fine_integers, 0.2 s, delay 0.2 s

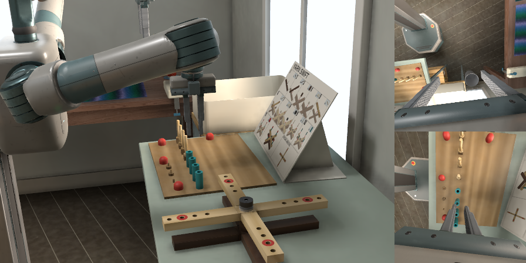R 506 -61 143, 0 -1 -100, 100 -7 0, 25. L 425 542 345, 0 0 -100, 0 100 0, 128. Base. Camera 267 -1494 673, 16 93 -34, 98 -18 -4
50606,-6100,14328,22884,21410,-96,2452,42452,54190,34451,20,-31393,11,12800,0,0,0

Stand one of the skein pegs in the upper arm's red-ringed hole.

49373,3527,14014,22148,22217,-1,2452,42446,54194,34451,20,-31407,15,12800,-4,-19,0
